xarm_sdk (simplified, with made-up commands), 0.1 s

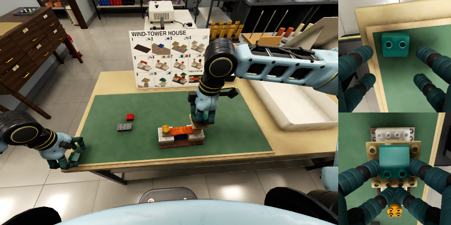R 368 -128 160, -3 2 -100, -100 -3 3, 24, tips 19 -20 129, 19 20 131, -19 4 129, -19 -4 129. L 300 350 47, 0 0 -100, 99 -12 0, 46, tips 19 31 132, 19 -31 132, -19 -31 131, -19 32 131. Base. Head -4 54. Camera 124 -3 536, 59 -4 -81, -7 -100 0
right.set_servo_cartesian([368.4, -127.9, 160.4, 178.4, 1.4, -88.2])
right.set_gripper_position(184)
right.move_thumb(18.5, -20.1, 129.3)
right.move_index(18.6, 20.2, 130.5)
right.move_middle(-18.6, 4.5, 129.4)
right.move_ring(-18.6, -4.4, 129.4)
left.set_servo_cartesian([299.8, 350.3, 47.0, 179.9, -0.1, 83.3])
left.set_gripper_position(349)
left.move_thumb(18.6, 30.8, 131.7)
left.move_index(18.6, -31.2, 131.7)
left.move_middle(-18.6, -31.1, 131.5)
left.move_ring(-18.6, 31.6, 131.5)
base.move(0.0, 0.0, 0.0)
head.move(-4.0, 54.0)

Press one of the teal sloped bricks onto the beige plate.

right.set_servo_cartesian([368.1, -127.8, 148.7, 178.4, 1.6, -88.2])
right.set_gripper_position(69)
right.move_thumb(18.5, 10.2, 113.8)
right.move_index(18.6, -25.5, 96.8)
right.move_middle(-18.6, -33.0, 94.4)
right.move_ring(-18.6, 33.1, 94.4)
left.set_servo_cartesian([299.9, 350.2, 36.2, 180.0, -0.2, 83.4])
left.set_gripper_position(247)
left.move_thumb(18.6, 26.7, 130.2)
left.move_index(18.6, -25.2, 130.1)
left.move_middle(-18.6, -24.4, 130.4)
left.move_ring(-18.6, 25.8, 130.0)
base.move(0.0, 0.1, 0.0)
